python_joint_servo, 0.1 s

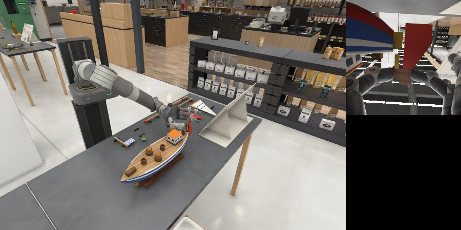R joints 2 75 51 117 40 -113 -102, 637 380 151, 96 26 -5, -26 96 -1, 30, tips 0 -29 159, 30 95 175, 0 24 160, -30 95 176. Torso joints 817. Base. Camera 1353 -191 776, -71 46 -53, 54 84 1
arm.servo_j([0.030, 1.314, 0.888, 2.042, 0.693, -1.976, -1.774])
arm.gripper.move(0.030)
arm.move_thumb(0.000, -0.029, 0.159)
arm.move_index(0.030, 0.095, 0.175)
arm.move_middle(0.000, 0.024, 0.160)
arm.move_ring(-0.030, 0.095, 0.176)
torso.move(0.817)
base.move(0.000, 0.000, 0.000)

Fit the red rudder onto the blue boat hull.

arm.servo_j([0.014, 1.380, 0.943, 1.995, 0.791, -2.099, -1.769])
arm.gripper.move(0.015)
arm.move_thumb(0.000, -0.018, 0.153)
arm.move_index(0.030, 0.095, 0.176)
arm.move_middle(0.000, 0.009, 0.153)
torso.move(0.815)
